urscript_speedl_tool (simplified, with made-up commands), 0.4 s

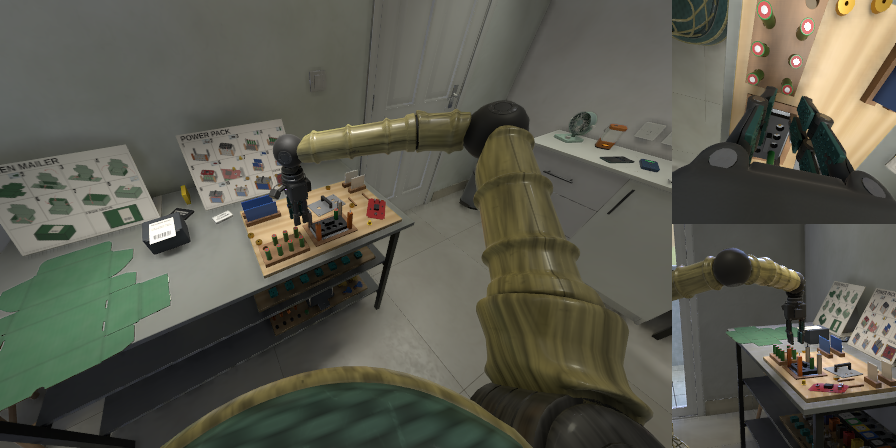R -126 494 584, 0 100 0, -48 0 87, 30. Camera 618, 0 67 74, 100 0 0

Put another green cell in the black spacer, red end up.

speedl(in_tool([0.012, 0.000, 0.030, 0.00, 0.00, 0.00]), a=5)
rq_move(187)
